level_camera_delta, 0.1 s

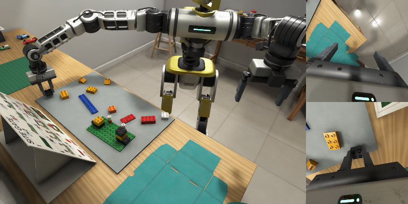R -501 618 765, 0 100 0, -78 0 -63, 30. L 333 375 452, 0 100 0, 99 0 -13, 110. Base. Camera 661, 2 66 75, 100 -3 0

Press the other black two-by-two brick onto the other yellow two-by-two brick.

R536478476500496499470 L500500500 B500500500
